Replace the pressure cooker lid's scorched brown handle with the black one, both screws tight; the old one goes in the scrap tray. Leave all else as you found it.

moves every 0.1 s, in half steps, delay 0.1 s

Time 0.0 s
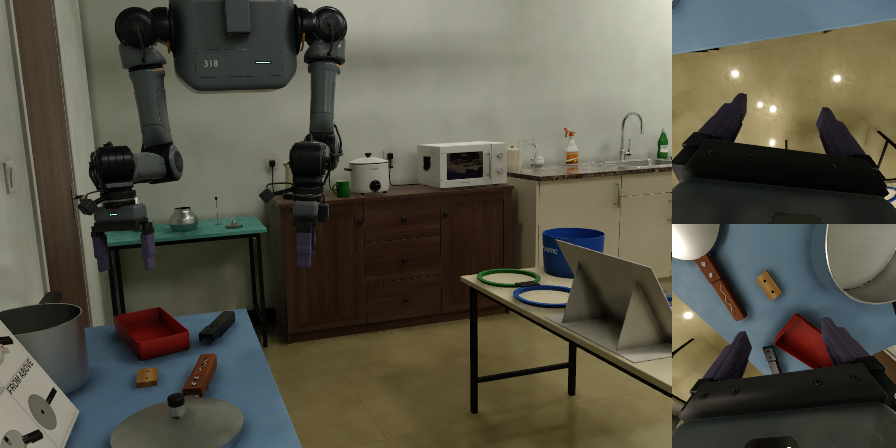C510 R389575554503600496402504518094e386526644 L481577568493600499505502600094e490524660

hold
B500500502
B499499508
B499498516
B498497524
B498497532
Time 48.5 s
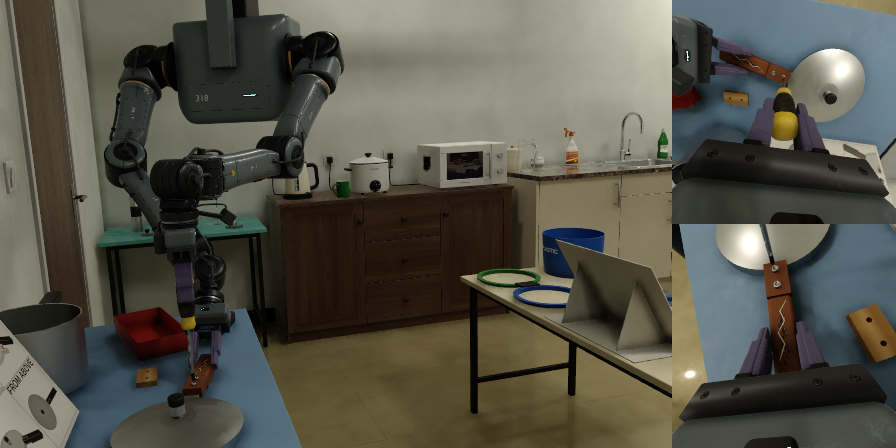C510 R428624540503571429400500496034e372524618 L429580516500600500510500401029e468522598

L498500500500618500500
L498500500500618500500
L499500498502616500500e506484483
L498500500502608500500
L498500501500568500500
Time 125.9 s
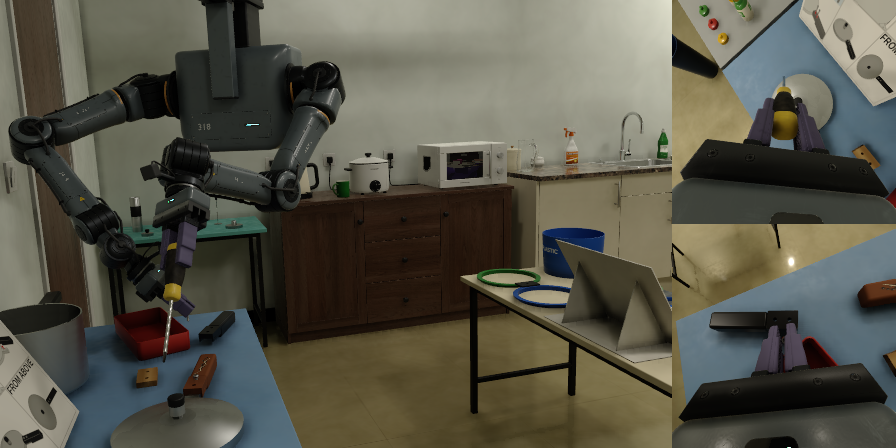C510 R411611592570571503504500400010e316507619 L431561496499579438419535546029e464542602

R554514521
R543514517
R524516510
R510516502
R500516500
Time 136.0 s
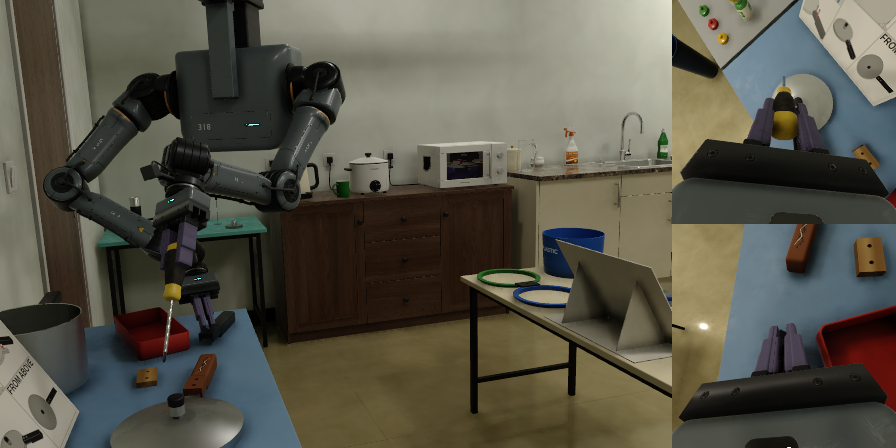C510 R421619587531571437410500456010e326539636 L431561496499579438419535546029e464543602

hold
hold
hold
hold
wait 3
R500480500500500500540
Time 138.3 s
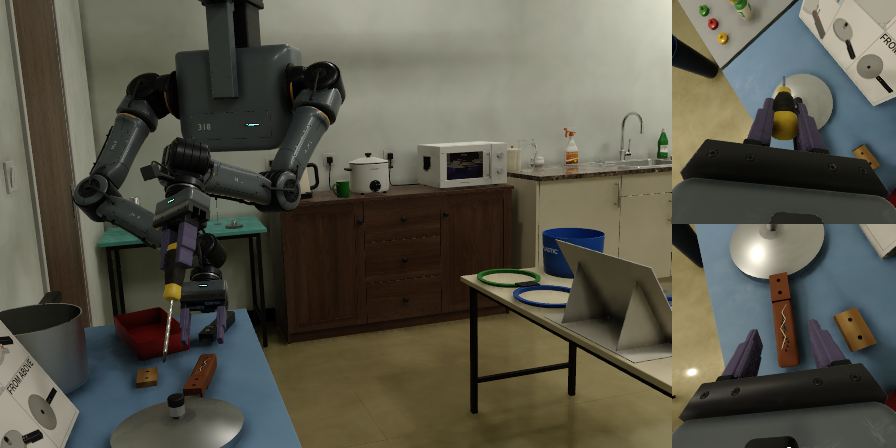C510 R427612545504571429400500495063e350545625 L431561496499579438419535546029e464543602

R502512492500500500486
R502524482
R505534472
R504540468
R501536469500502500500
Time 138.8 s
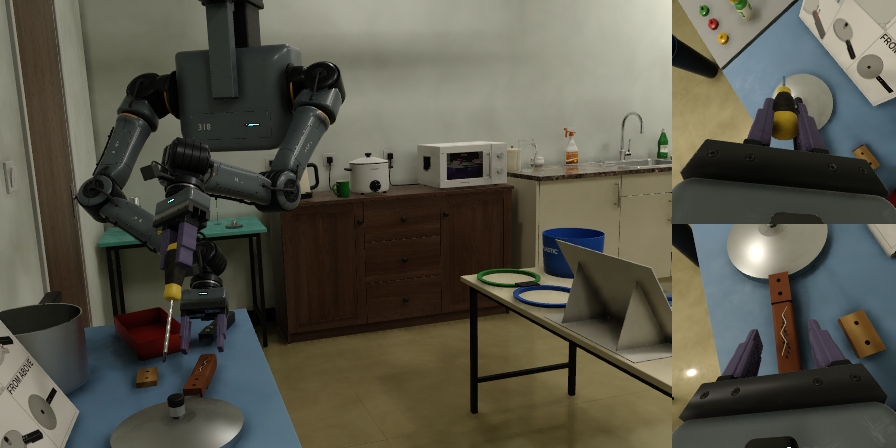C510 R428618540504571429400500495049e356546624 L431561496499579438419535546029e464543602

R501526478
R502516484
R500512490
R499504494
R499502498500500500460
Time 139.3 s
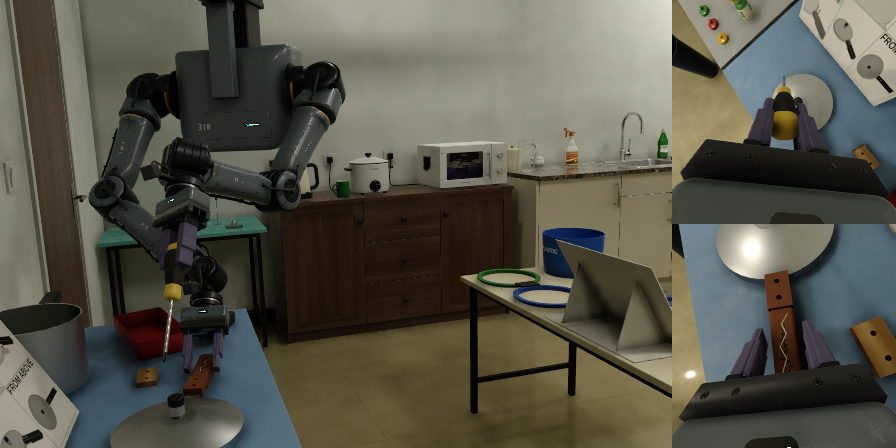C510 R428624535503571429400500496049e360546623 L431561496499579438419535546029e464543602

R498500500500500500460
R500500500500500500460
R500500500500500500460
R500500500500500500490
R500500500500500500490
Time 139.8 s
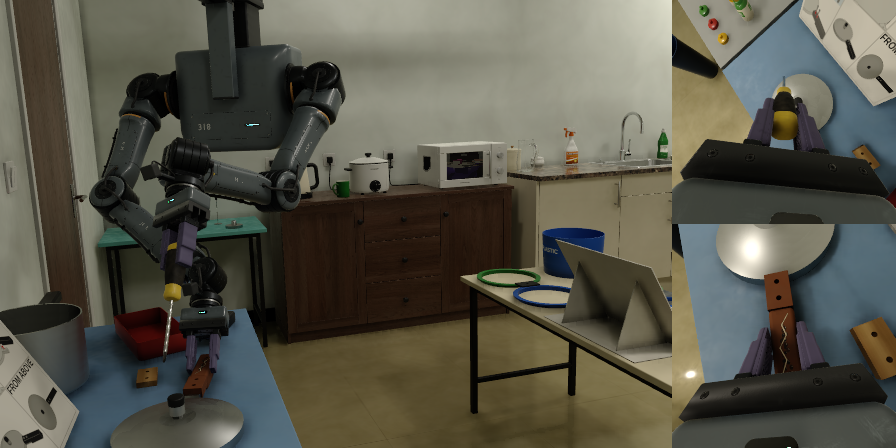C510 R428624535503571429400500496034e361546623 L431561496499579438419535546029e464543602

R500500500500500500490
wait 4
R500486500
R500470500
R498448500
R497434505500498500500
R482438524e447496514
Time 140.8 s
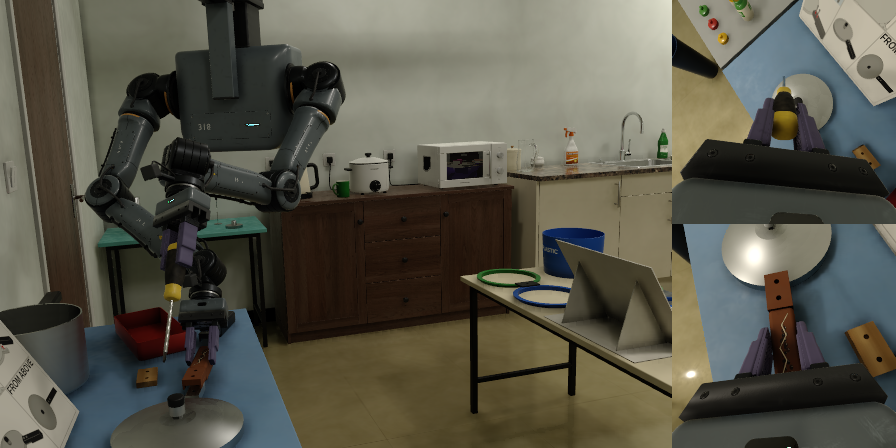C510 R428616536503571429400500495034e355544623 L431561496498579438419535546029e464543602

R465456549500496500500
R447480574500494500500
R436496587500492502500
R432502593500492502500
R434504595500492500500
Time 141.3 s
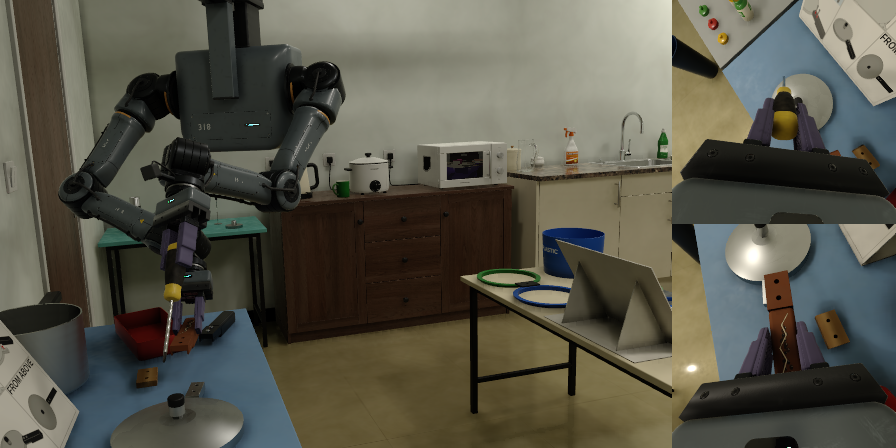C510 R417608551506571430400500491034e337542630 L431561496498579438419535547029e464543602

R434504595500492498500
R432502595500492500500e425466548
R432502595500492500500
R433504597500492500500
R432502595500492500500
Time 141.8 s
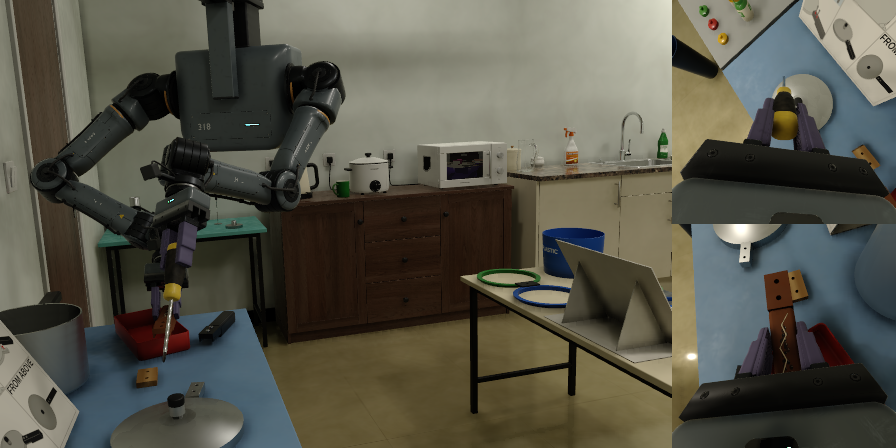C510 R397608580513571431402500482034e312531645 L431561496498579438419535546029e464542602

R435502591500492500500
R447502576500494500500
R460502556500496502500
R478500532
R491500510
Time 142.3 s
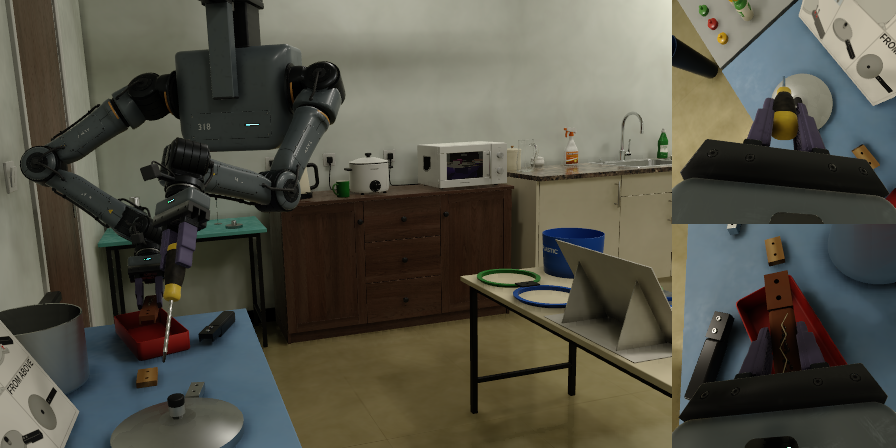C510 R383608600516571432403500477034e302525658 L431561496498579439419535547029e464542602

hold
R500500500
hold
hold
R500514498500494498500
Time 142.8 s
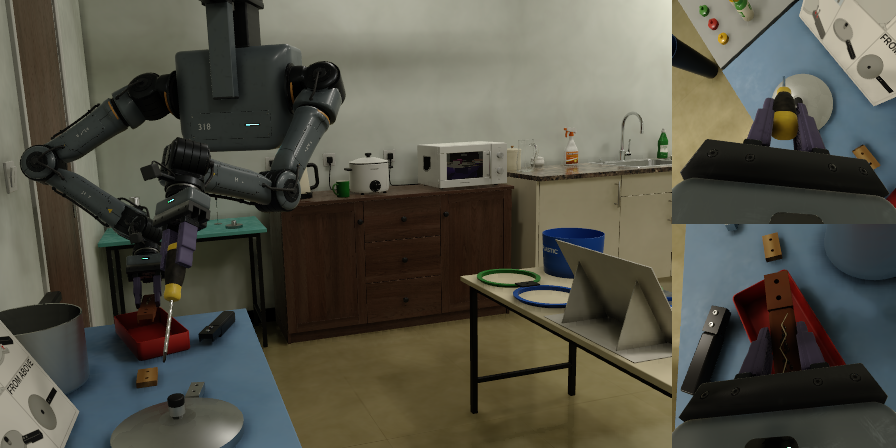C510 R382609601516571431403500477034e302524659 L431561496499579438419535546029e464542602

R500530498500488498500
R500546498500482500500
R500556500500480500500
R500548500500486500500
R500532502500492500500
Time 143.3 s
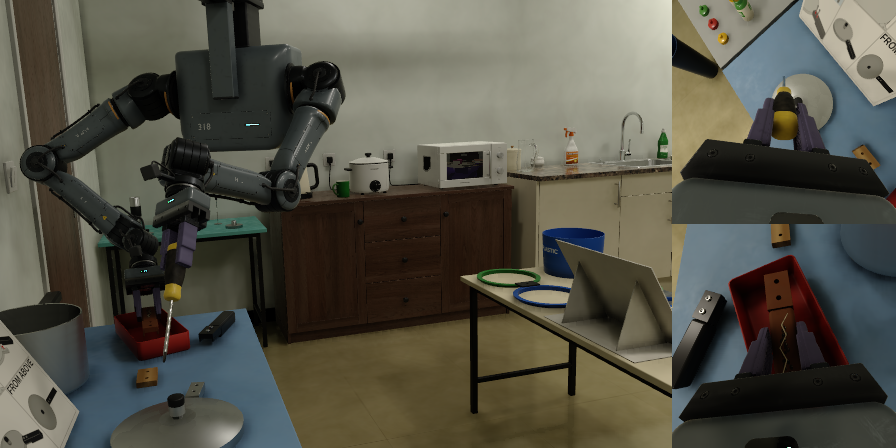C510 R382618601525571434406500465034e302525658 L431561496499579438419535546029e464542602

R500518500
R500508500500500500518
R500502500
hold
hold
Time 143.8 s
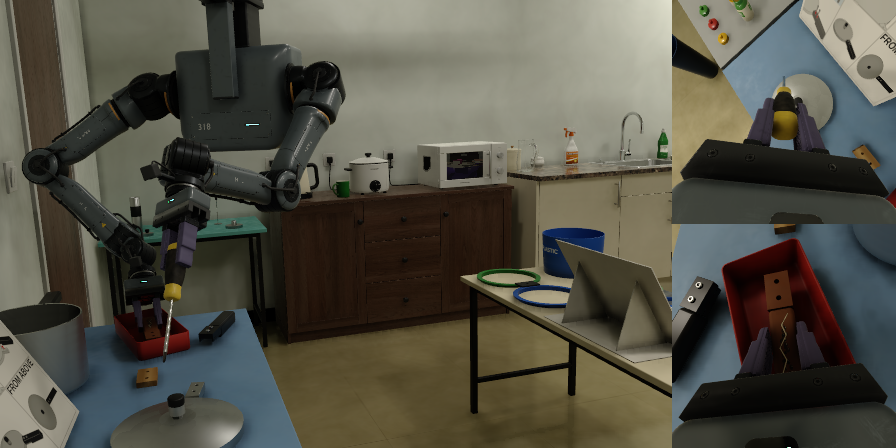C510 R382623601527571435407500462034e304527657 L431561496499579438419535546029e464542602

hold
hold
hold
hold
R500472500500500500510e490484498
R502446499e481470502
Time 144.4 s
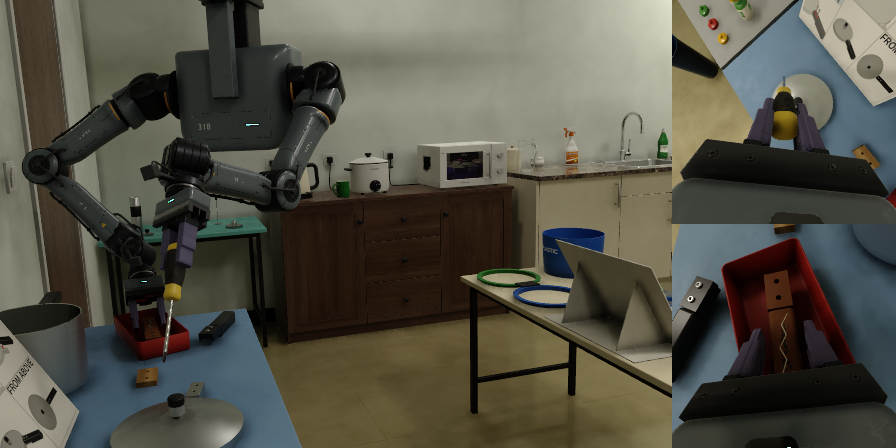C510 R382623601527571435407500462052e304527657 L431561496499579438419535546029e464542602

R517436496504502501500e486474499
R540444497512504501500e497486485
R575466496522508501500e522510454
R600490495528510503500
R600498495526510504500
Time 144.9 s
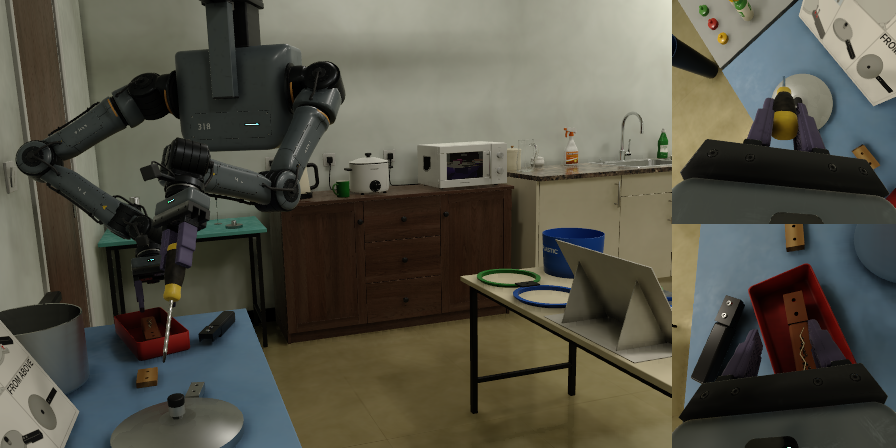C510 R391610601524577441406503466062e303523652 L430561496498579438419535546029e464542602

R583500497522510503500
R572500501522510503500e566572491
R569502513516514504500e572580507
R568504527507522504500e576568500
R556504534497524503500
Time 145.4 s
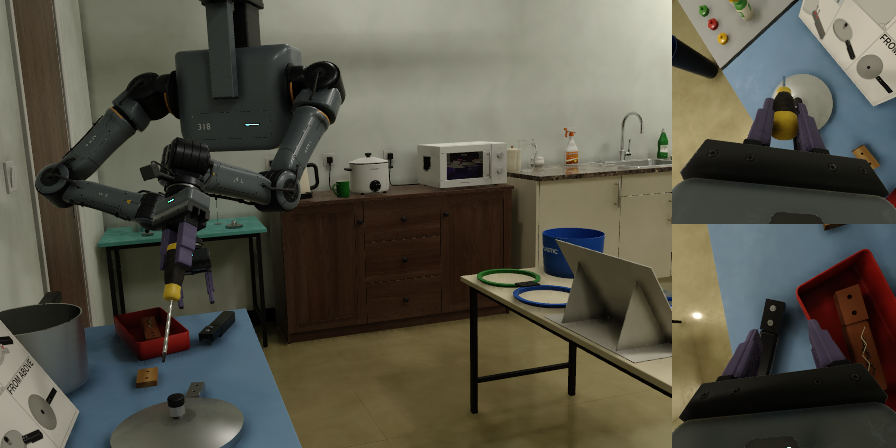C510 R414609600516588455403506477062e320539644 L431561496499579438419535546029e464542602

R530504536489522503500
R508506535485520503500
R502508535485520504500
R505508540483522504500
R510508552478526505500e595506455
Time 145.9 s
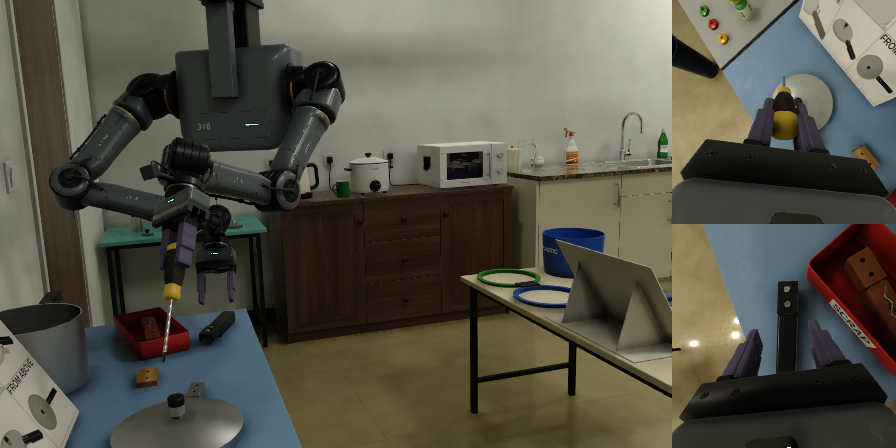C510 R422611610503583444400502498062e336537624 L431561496499579438419535546029e464542602

R508506543480522505500
R507504529489514503500
R501502513496508501500
hold
hold
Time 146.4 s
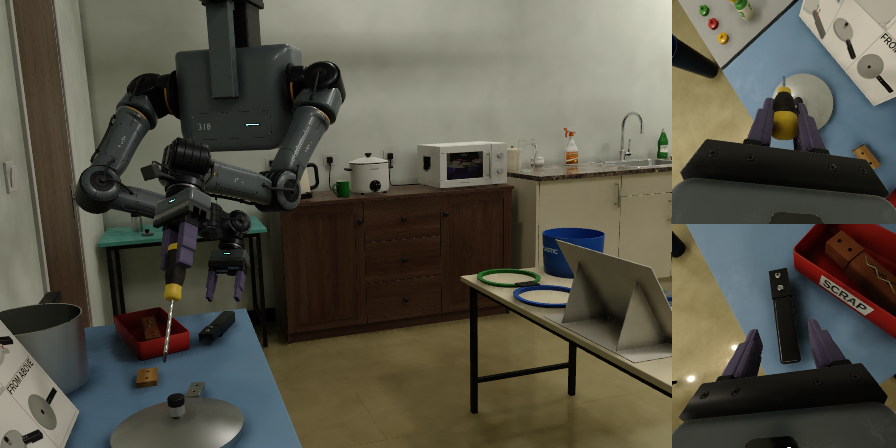C510 R424612619491574434401500514062e353539617 L431561496499579438419535546029e464542602

hold
hold
R499516498500500500486
R498534493
R499540487
R499540485
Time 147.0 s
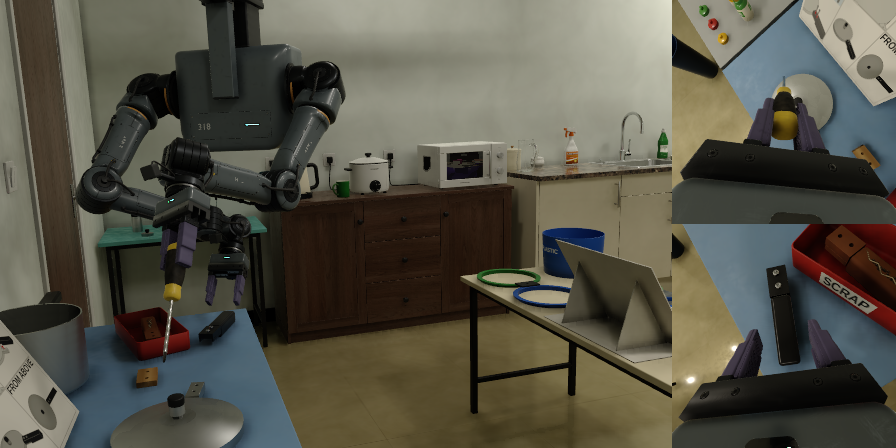C510 R423616618491574434401500514062e354539617 L431561496499579438419535546029e464542602

R498534483
R498524483
R497514487
R500508492500500500460
R501502496500500500460
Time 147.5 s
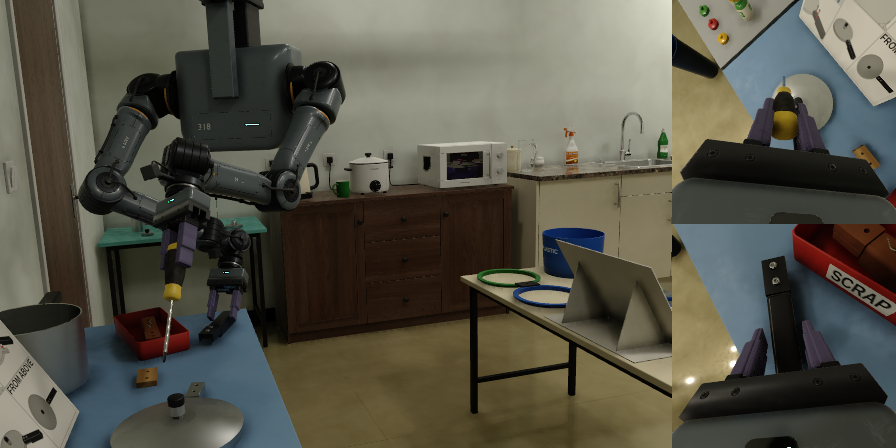C510 R423624614491574434401500514048e356539617 L431561496499579438419535546029e464542602

R500500500500500500465
hold
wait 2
R500496500 L500496500
R500484500e498484500 L500484500e500482498
R500466500e500466500 L500466500e500464498
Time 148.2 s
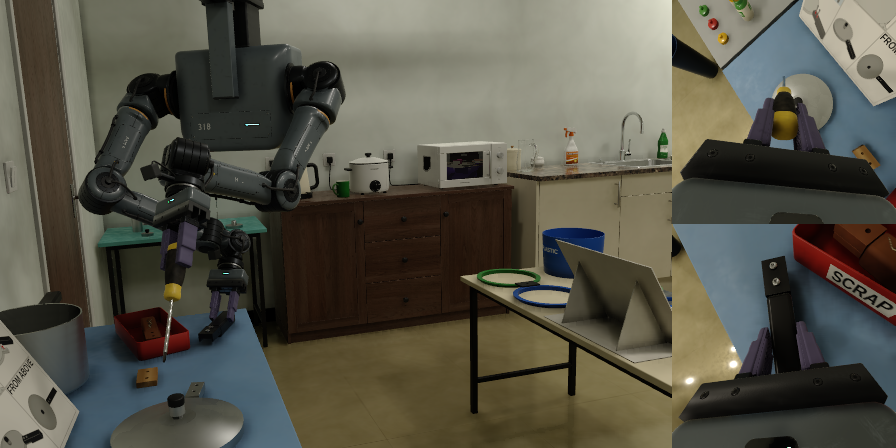C510 R423624614490574434401500514034e356539617 L431561496499579438419535546029e464542602

R500454498e498454500 L499452498e500454498
R500448498e496454499 L500448500e501452494
R500448500e496456499 L500450500e501454496
R500456500e500458498 L500456500e500458498
R500462500e502460499 L500462500e500460500
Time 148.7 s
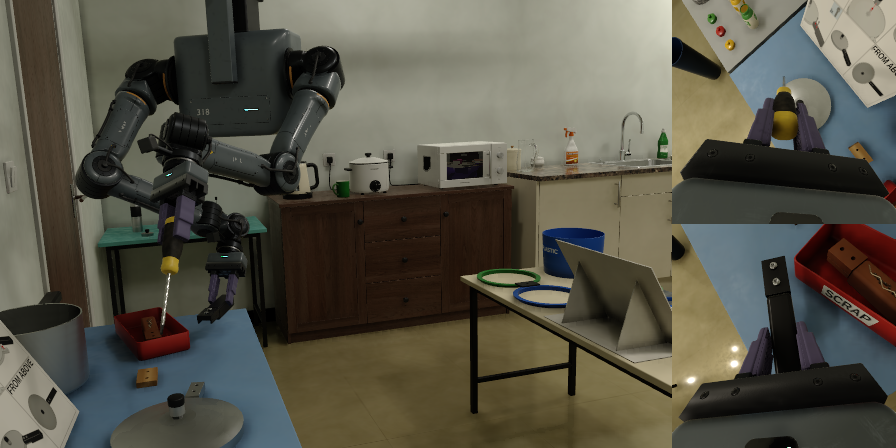C510 R423611613491574434401500514034e355528617 L431548496499579438419535547029e464531601

R500470500e504460499 L500470500e499464506
R500484500e506474499 L500486500e496476507
hold
hold
hold
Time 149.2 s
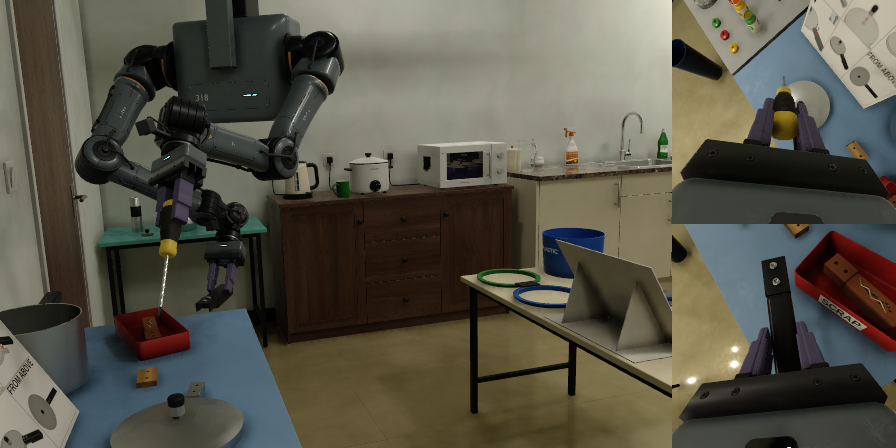C510 R423606613490574434401500515034e356521617 L431542496499579439419535547029e463524602

hold
R504500483500498500500
R509502463500496500500
R515504432500494500500
R521506406500494500500
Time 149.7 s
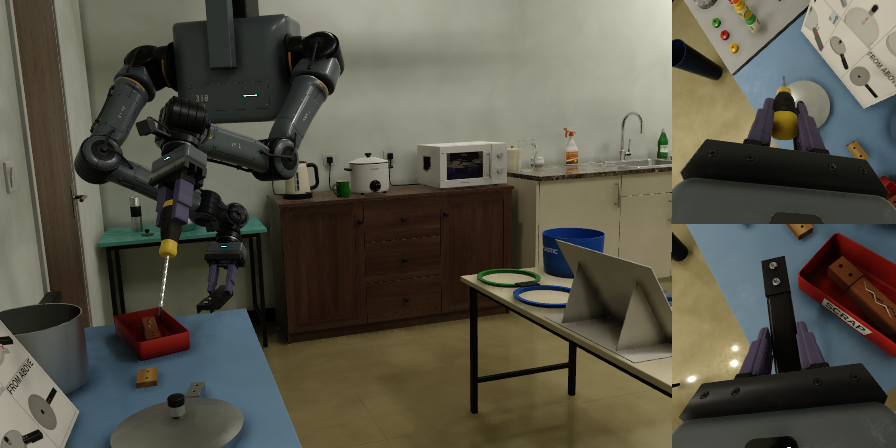C510 R424606608492575434401500512034e355520617 L431542496499579438419535546029e463524602

R524506391500492500500
R525506387500490500500
R526506385498490500500
R526506383498492500500
R528508383500492500500
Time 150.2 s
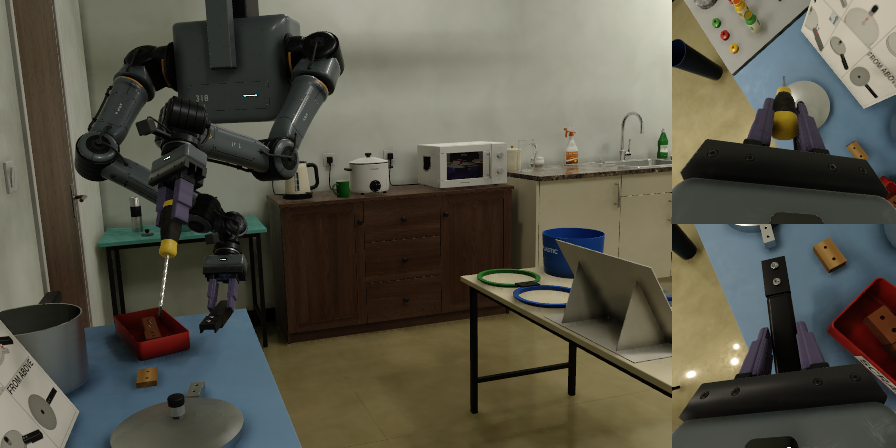C510 R430608581496574433400500505034e356518614 L431542496499579438419535546029e463524602

R527510387500492500500
R527514387499490498500
R526518393498490500500
R522516411500494500500
R518512436500496500500
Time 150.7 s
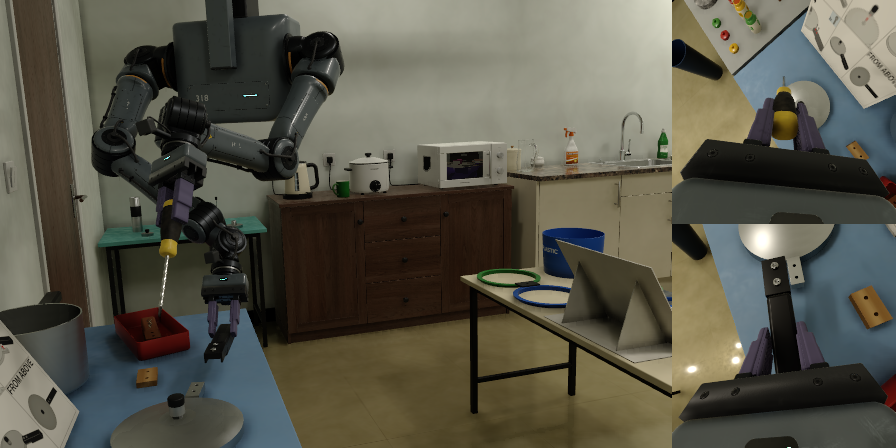C510 R437612550501574433400500497034e370515610 L431542496499579438419535546029e463524602

R508506465
R503502488498498500500
R500500498
hold
hold
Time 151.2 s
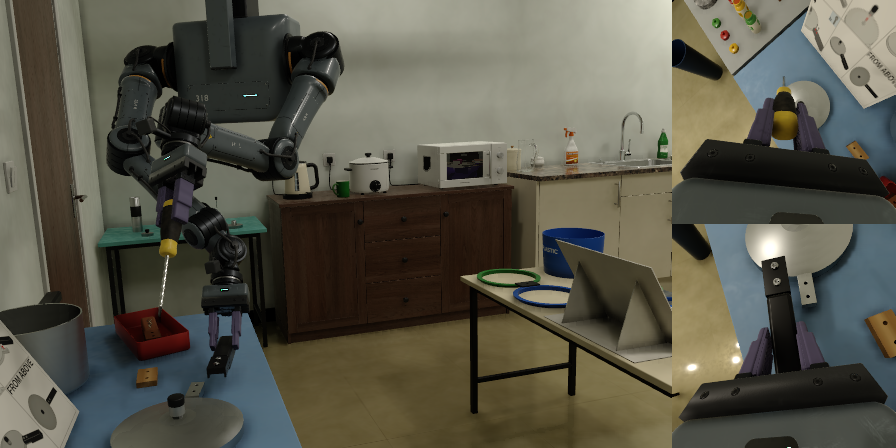C510 R439614541503574433400500495034e377515610 L431542496499579438419535546029e463524602

hold
R492502500501500504500
R484506500500500510500
R469510499498502516500
R461514499499502522500
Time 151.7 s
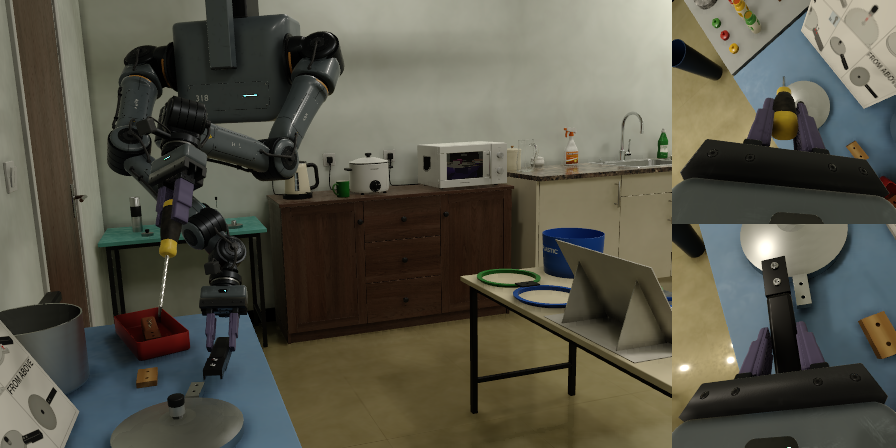C510 R437615540499574433400495495034e377516611 L431542496499579438419535546029e463524602

R463516499499502520500
R473518500499502514500
R484522500500500508500 L500502500500500498500
R494520499499500504500 L499506504505502497500
R498514500 L501522515514508495500
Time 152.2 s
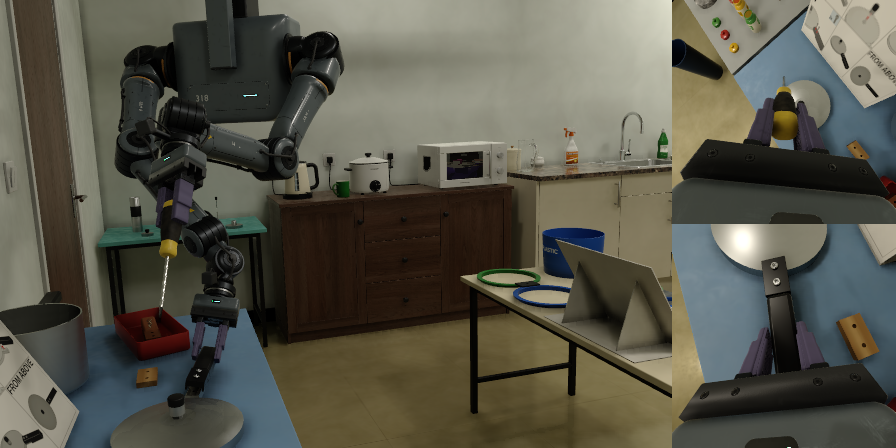C510 R429620540488573433402481496034e381517612 L431543496499579439419535547029e463524602

R496508499 L500542527523516489500
R494502499499500494500 L497560538534524486500
R494500499501500488500 L498570543541528485500
R492502498500500482500 L499572547542530488500
R496504499500500475500 L498572549544532490500
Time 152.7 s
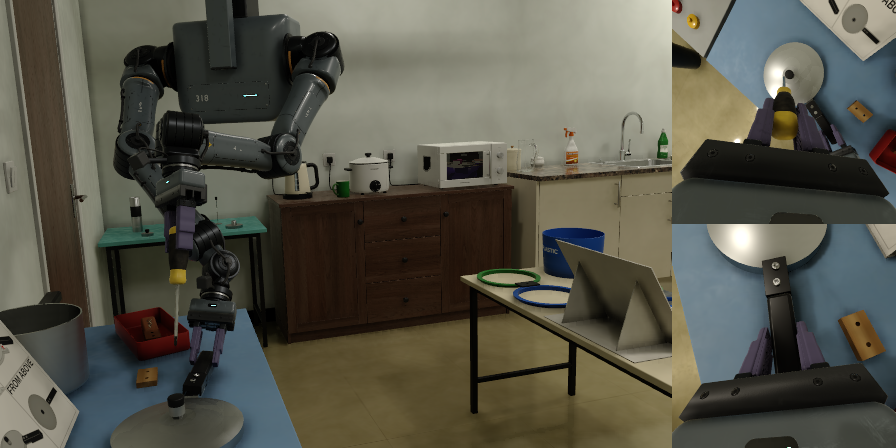C510 R428622540492574433401487497035e380518613 L430557505500593464434527571029e465522598

R498506501501498480500 L497570547543532492500
R500506500501500488500 L496562542538530495500
R500506498 L499544531529522499500
R502504500 L501526521518514500500
L500510508
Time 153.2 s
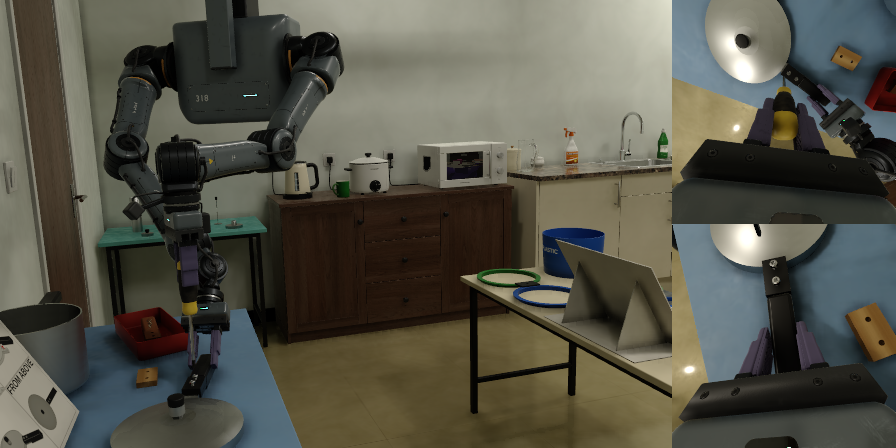C510 R428624540502574433400500497034e374519613 L430573516500600498456502590029e463518596

hold
L500500500500500500500
hold
L498500500
L494510499
L490520498
L492524500
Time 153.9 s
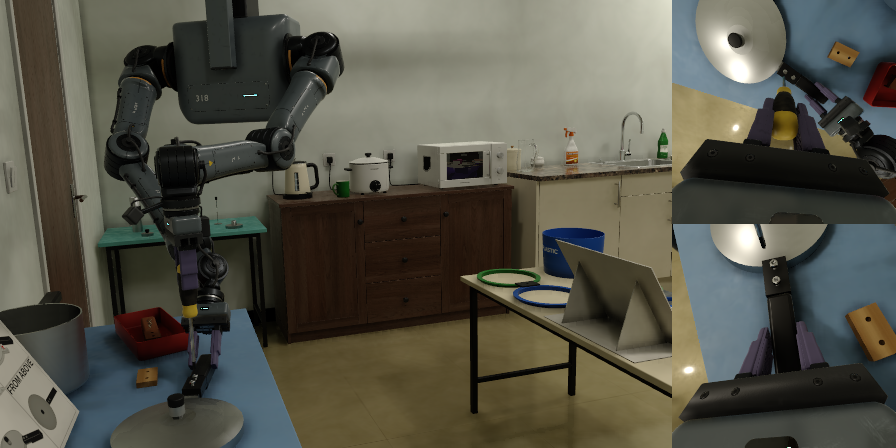C510 R428624540502574433400499497034e374519613 L429575517500600500458500591029e462518596

L496522501
L500520500
L500514500
L500508500
hold
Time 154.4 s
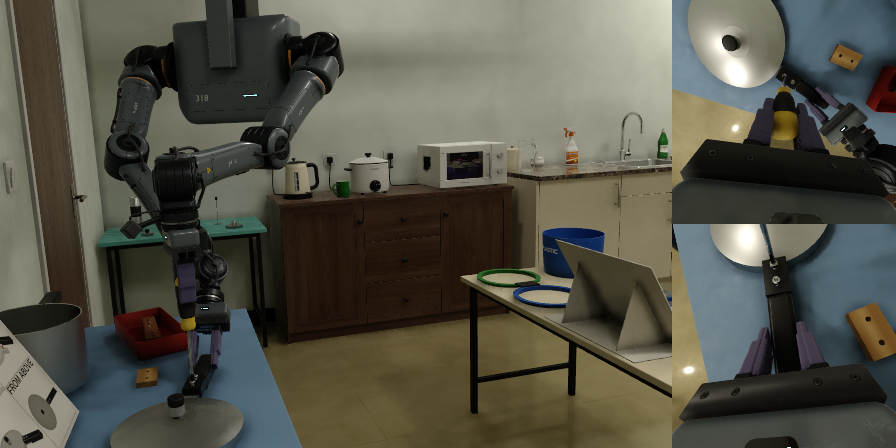C510 R428624540502574433400499497034e374519613 L428581517500600500458500591029e460517596

R500502500
hold
L502504500500508500500
L500504500500550500500
L500506498498594500500
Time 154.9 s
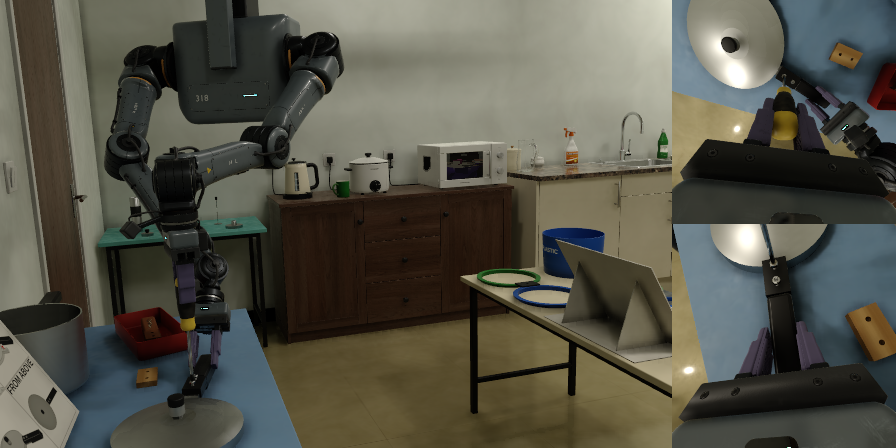C510 R428624540502574433400499497034e374519613 L428581516500600500464500593029e460516596

L500506498498616500500
L500506498498618501500
L500506498498618501500
L499504498498620500500
L499504498498620500500
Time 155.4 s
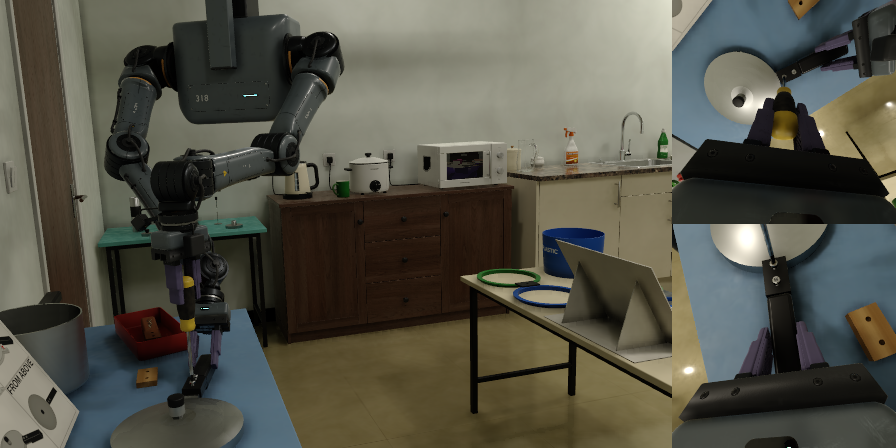C510 R428624540502574433400499497034e374519613 L428581516499600501565500576029e465521598

L499504498498618500500
L499504498498618501500
L498504500498620501500
L498504500498620501500e514488483
L496504499498618500500
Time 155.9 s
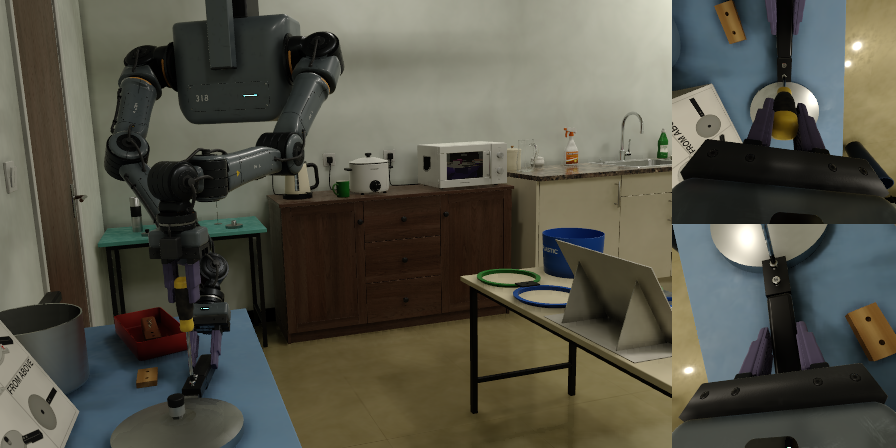C510 R428624540502574433400499497034e374519613 L428581516500600501596500473029e468520596

L498504500498618500500
L498504501498618501500
L500504502498618501500
L498504501498620501500
L500504500498620501500
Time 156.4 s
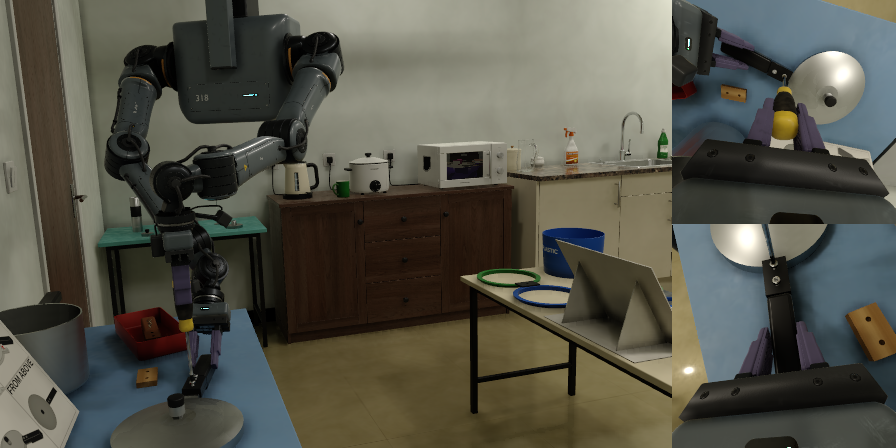C510 R428624540502574433400499497034e374519613 L427581516500600501518501402029e470513589

L500504502498618501500
L500504502498618500500
L500504502498618500500
L502504500500618502500
L502500500500602502500
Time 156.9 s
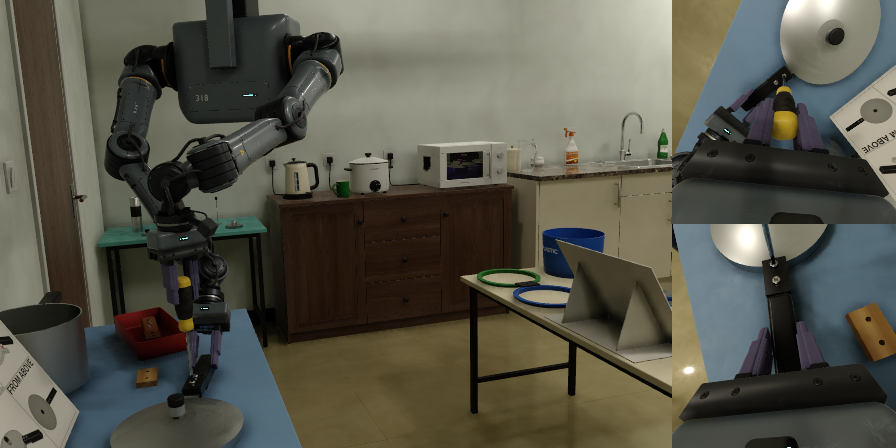C510 R428624540502574433400499497034e374519613 L427581517501600501419501441029e471503581

L500488500498518500500
L499474498498428500500e506520508
L499480498500390500500
L498498500500382500500
L496506499500382500500
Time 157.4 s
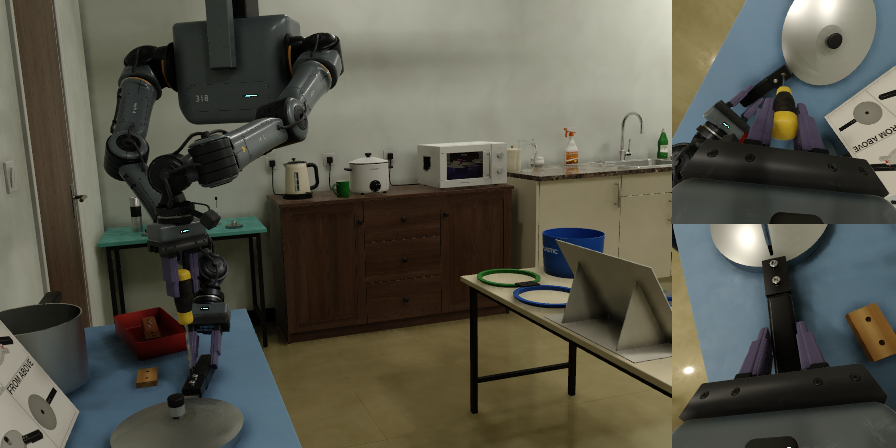C510 R428624540502574433400499497034e374519613 L427578516500600500439500421029e471503581

L500506498500382500500
L501504496500382500500
L500502498500384500500
L500502498500384500500
L502502499498384500500
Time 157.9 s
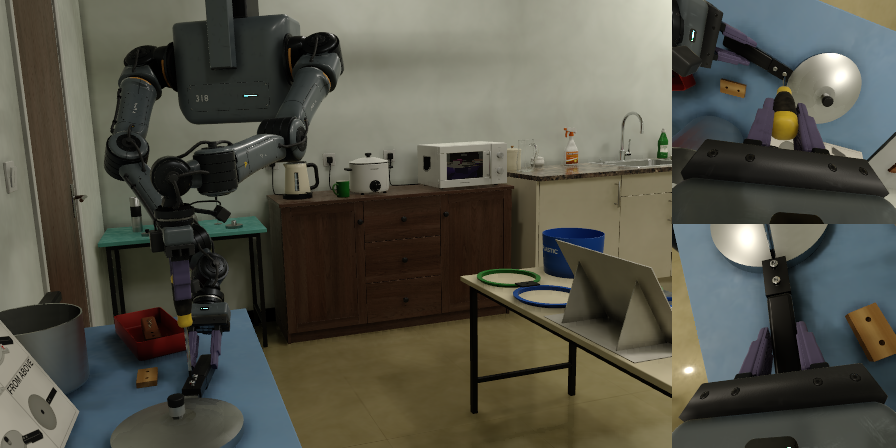C510 R428624540502574433400499497034e374519613 L427579516499600501545501411029e470512588

L504502499499384498500
L502500499500382500500
L502500499500384500500
L502500500500384500500
L502500500498384500500
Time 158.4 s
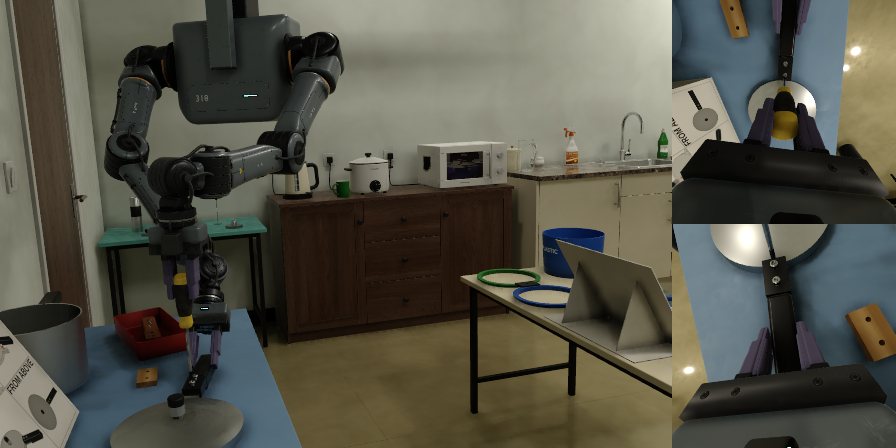C510 R428624540502574433400499497034e374519613 L428579515499600501600501502029e468520595

L501500502499384498500
L501500502500384498500
L501500502500382500500
L501500502500382500500
L501500504500384500500
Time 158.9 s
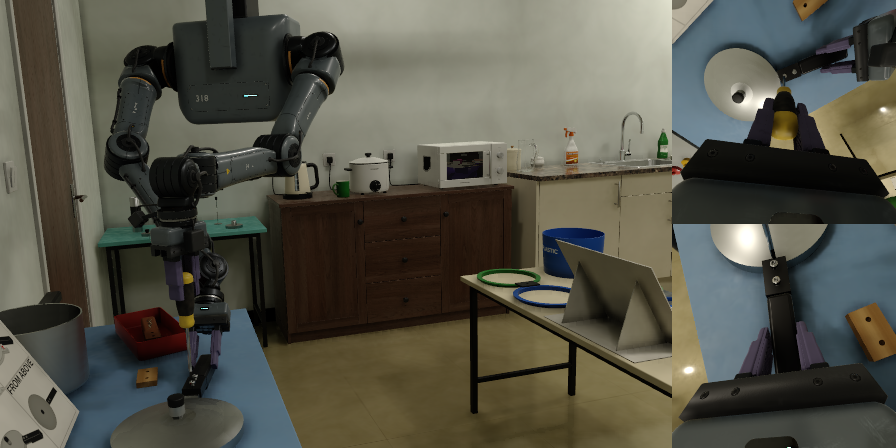C510 R428624540502574433400499497034e374519613 L428579516500600500541500591029e466522598

L499500504499384498500
L500500502499392498500
L500500500500432500500
L500504500
L500510502
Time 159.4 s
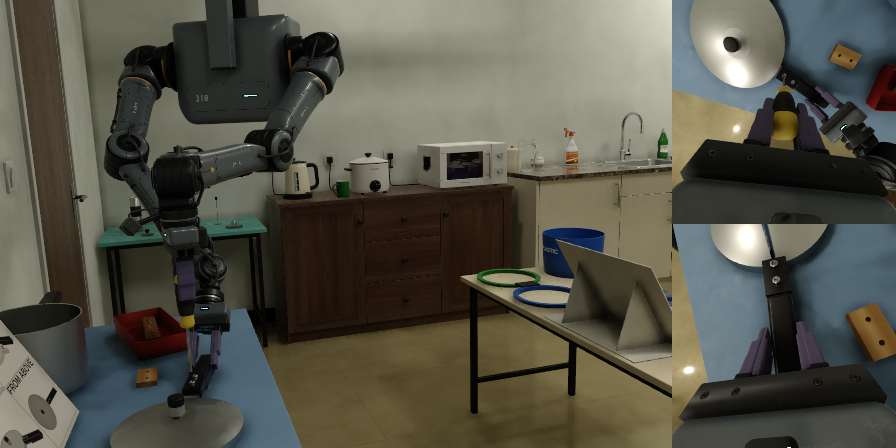C510 R428624540502574433400499497034e374519613 L428580516500600500457500591029e462518597

L500512502
L500510500
L500506500
hold
hold
L500504498500550502500
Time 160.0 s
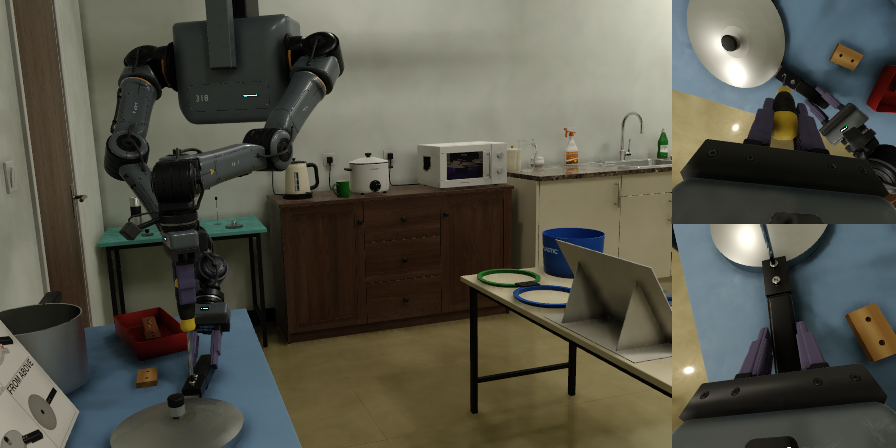C510 R428624540502574433400499497034e374519613 L428581517500600500458500591029e461518597

L500504498500600502500
L500504498498618501500
L499504498498618500500
L499504498500618500500
L499504498500620502500
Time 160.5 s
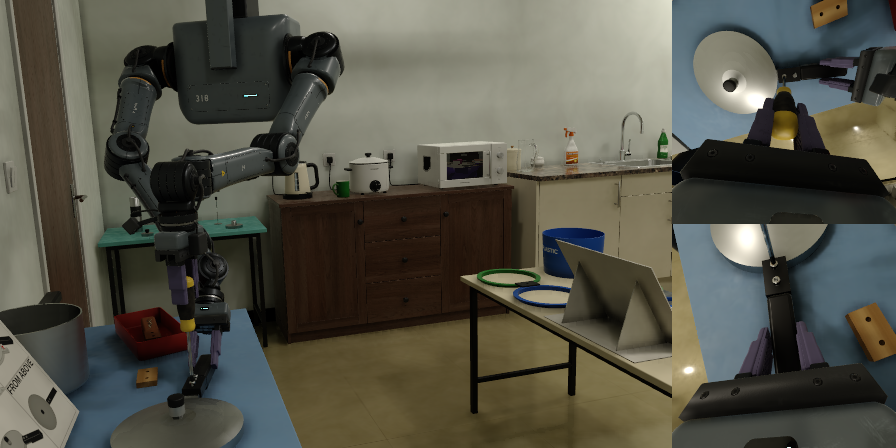C510 R428624540502574433400499497034e374519613 L428581516500600500537500593029e465521598

L498504500498620501500
L498504500498620501500
L498504500498620501500
L498504500500620502500e513486481
L496504499498620500500
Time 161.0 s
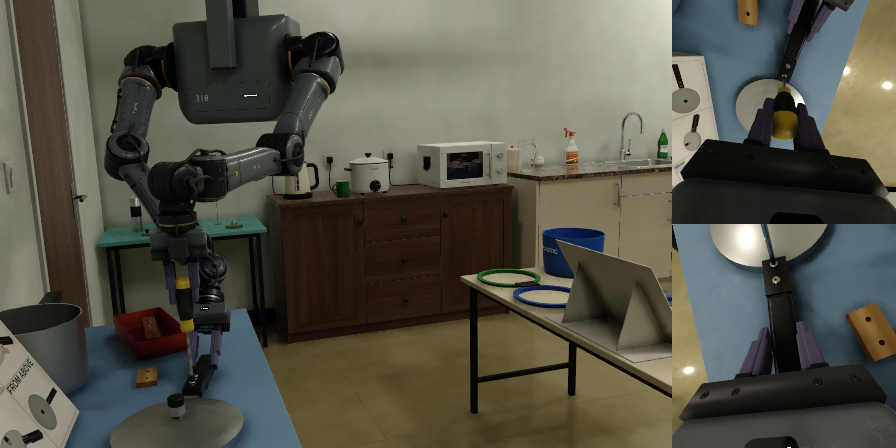C510 R428624540502574433400499497034e374519613 L428581516500600501600500507029e468521596

L498504500498620501500
L498504501500618502500
L498504501498620501500
L498504501498620501500
L500504502498618501500
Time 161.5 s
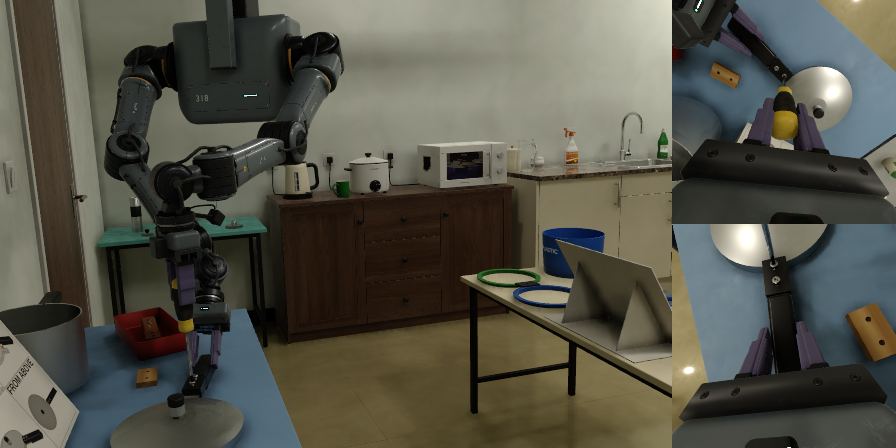C510 R428624540502574433400499497034e374519613 L427581516500600501549501413029e470513589

L500504502498618501500
L500504502498618501500
L500504500500620502500
L500504500498620500500
L500504502498618501500
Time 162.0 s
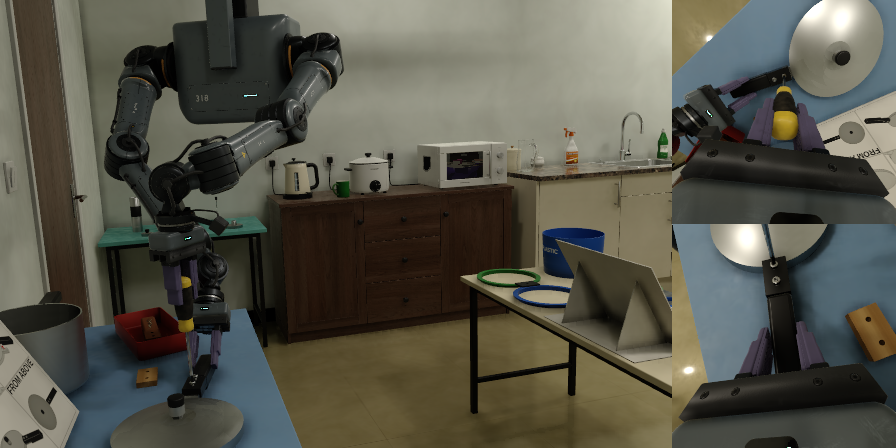C510 R428624540502574433400499497034e374519613 L427581516500600501443501418029e471502581

L502502500498600501500
L500488500498518500500
L499474498498430500500
L499482498498390500500
L498500500500382500500e502532517
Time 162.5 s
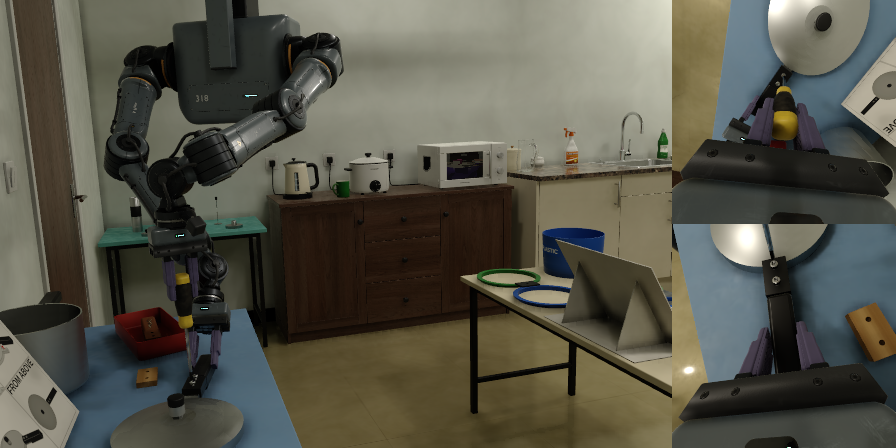C510 R428624540502574433400499497034e374519613 L427579516500600500416500445029e471499579

L496506499500382500500
L499504498500384500500
L501502496500384500500
L502504499500382500500
L500502498500382500500
